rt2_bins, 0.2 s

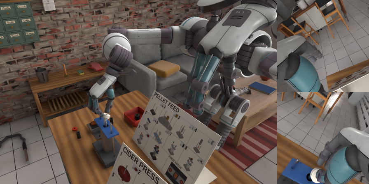R 780 43 265, 1 1 -100, 100 6 1, 8, tips 23 44 151, 33 72 153, 9 73 153. L 679 524 576, 0 0 -100, -98 -19 0, 119, tips 21 14 152, 30 -130 154, 6 -130 154. Base. Camera 989 773 793, -40 -76 -51, -87 48 -3

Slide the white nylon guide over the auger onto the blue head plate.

0 128 128 128 128 128 128 255 127 129 128 128 127 128 128 126 127 128 128 128 128 128 128 0 128 128 128 128 128 128 128 128 128 128 128 128
